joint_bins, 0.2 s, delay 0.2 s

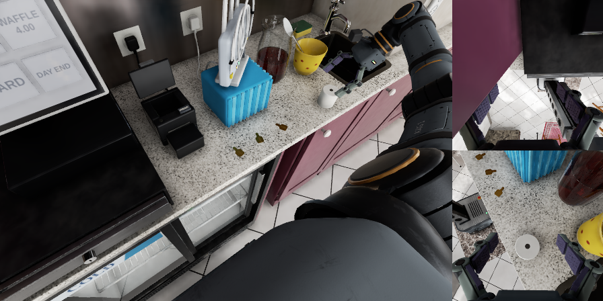R joints 22 71 40 96 -100 77, 420 -636 89, 29 50 -82, 87 -50 0, 106. L joints 4 133 121 129 -72 23, 407 333 260, 1 1 -100, -1 -100 -1, 106. Torso joints 728. Camera 131 -41 565, 45 -31 -83, -56 -83 1

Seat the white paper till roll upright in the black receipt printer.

118 132 134 138 132 130 255 128 128 128 128 128 128 255 128
